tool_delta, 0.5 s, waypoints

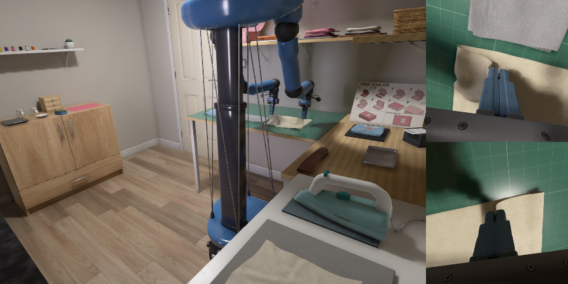R 616 512 1730, -13 98 -17, -58 -22 -78, 2. L 417 511 1876, -13 98 -17, 59 21 78, 2. Base. Camera 1380, -2 36 93, 100 6 0

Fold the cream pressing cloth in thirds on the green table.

R501465527493500500498 L500534527507500500498 B500500500
